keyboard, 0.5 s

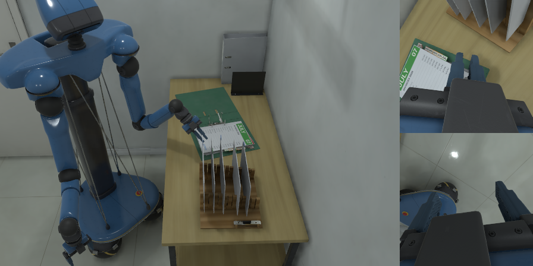R -522 1442 770, 0 100 0, -67 0 -74, 94. L 30 1224 1305, 65 67 -36, -75 46 -48, 13. Base. Camera 2155, 1 67 74, 100 -1 0

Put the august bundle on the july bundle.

L> d29 r50 s40 k24 e28 j14
